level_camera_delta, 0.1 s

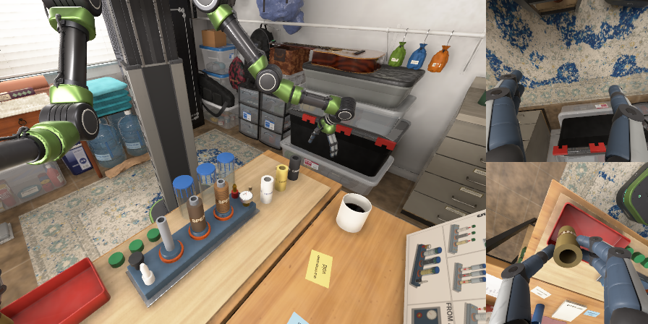R -443 406 144, 1 100 0, 17 0 98, 29, tips 0 -24 145, 12 22 147, -12 22 146. L 388 592 940, 0 100 0, -55 0 84, 126, tips 0 75 145, 12 -74 147, -12 -74 147. Base. Camera 1383, 0 59 81, 100 1 0

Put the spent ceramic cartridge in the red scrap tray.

R503524504500500500485t500510497i500491497m500492498 L500500500500500500500 B500500500
